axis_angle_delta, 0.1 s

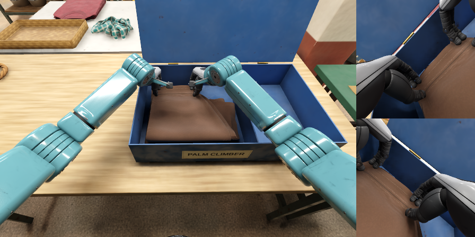R 673 -64 39, 8 18 -98, 98 16 11, 18, tips 16 29 125, 21 62 125, 4 62 125. L 674 85 40, 10 0 -99, -99 8 -10, 17, tips 15 -29 125, 21 -61 125, 4 -61 125. Base. Head 0 52. Camera 156 0 518, 62 0 -79, 0 -100 0

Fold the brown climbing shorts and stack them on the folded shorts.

right position: 0.1 -0.1 -0.5; rotation: -0.69 0.39 -0.61 0.1; gripper: 1.6; thumb: -0.1 0.2 0.0; index: 0.0 0.1 0.0; middle: 0.0 0.2 0.1
left position: 0.2 0.1 -0.6; rotation: 0.89 0.29 0.34 0.2; gripper: 1.7; thumb: 0.0 -0.3 -0.1; index: 0.0 -0.3 0.0; middle: 0.0 -0.4 0.1
base: 0.0 0.0 0.0
